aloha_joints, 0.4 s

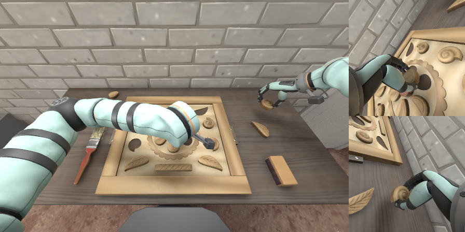R joints 43 82 -23 96 118 -73 0, 540 -372 86, 0 0 -100, 77 64 0, 35, tips 13 10 104, 17 58 105, 4 58 105. L joints 84 28 -65 123 88 -127 132, 417 -42 68, 0 1 -100, -97 25 0, 36, tips 13 -15 105, 17 -63 105, 3 -63 105. Torso joints 182. Base. Head 0 40. Camera 183 -3 452, 62 0 -79, 0 -100 0
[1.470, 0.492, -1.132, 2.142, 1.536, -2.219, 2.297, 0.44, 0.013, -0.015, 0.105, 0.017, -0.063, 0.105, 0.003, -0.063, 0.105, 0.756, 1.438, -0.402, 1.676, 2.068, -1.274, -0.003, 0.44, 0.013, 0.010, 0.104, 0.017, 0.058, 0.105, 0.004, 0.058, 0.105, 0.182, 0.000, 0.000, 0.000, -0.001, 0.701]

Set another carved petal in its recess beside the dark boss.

[1.467, 0.456, -1.171, 2.146, 1.516, -2.229, 2.337, 0.26, 0.013, -0.029, 0.102, 0.017, -0.054, 0.104, 0.003, -0.059, 0.104, 0.756, 1.438, -0.402, 1.676, 2.068, -1.273, -0.004, 0.25, 0.013, 0.026, 0.102, 0.018, 0.050, 0.103, 0.004, 0.051, 0.102, 0.182, 0.000, 0.000, 0.000, -0.001, 0.701]
